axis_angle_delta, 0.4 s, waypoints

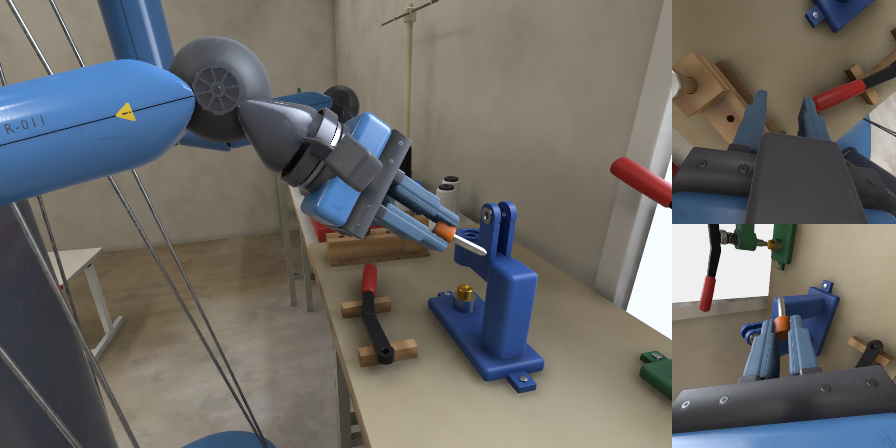R 442 -184 219, 80 4 -59, -54 -37 -76, 16. L 475 143 111, 30 -37 -88, -71 -70 5, 36. Base. Camera 313 -501 358, 10 92 -37, 99 -12 -4

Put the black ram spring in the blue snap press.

right gripper: 0.0
left position: -2.8 6.3 -0.1; rotation: 0.67 0.50 0.55 15.9
base: 0.0 0.0 0.0
